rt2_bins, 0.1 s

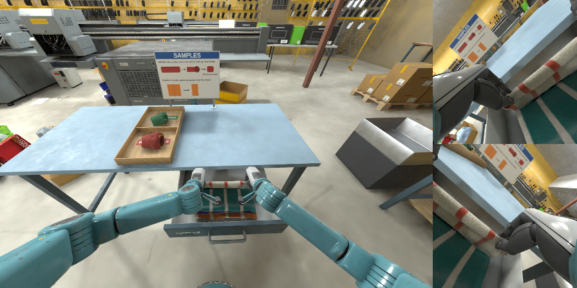R 523 -146 812, 30 1 -95, 95 2 30, 3, tips 16 34 125, 22 51 126, 6 52 126. L 517 67 812, 29 1 -96, -96 -3 -29, 2, tips 16 -35 125, 21 -52 126, 5 -52 126. Base. Head 0 42. Camera 148 0 1381, 74 0 -67, 0 -100 0

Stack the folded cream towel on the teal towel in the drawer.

0 123 128 125 128 131 128 255 128 128 128 128 128 128 128 128 128 122 128 125 128 132 128 255 128 128 128 128 128 128 128 128 128 128 128 128 128 128
